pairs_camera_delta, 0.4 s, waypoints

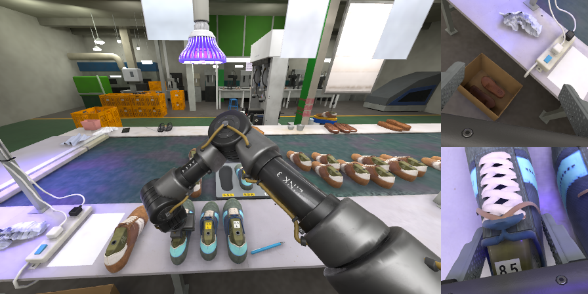R -147 315 581, -3 62 78, 100 0 4, 61. L -621 255 176, -42 27 87, 82 -30 48, 110. Base. Head -24 26. Camera 579, 0 -90 -44

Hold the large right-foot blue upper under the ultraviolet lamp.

R: position x=+3 y=-8 z=-3 rotation rx=-0.3 ry=+0.8 rz=-0.6 grip=-9 | L: position x=+0 y=+0 z=+1 rotation rx=-0.1 ry=+0.0 rz=+0.0 | base forward=+0 left=+0 turn_left=+0.0
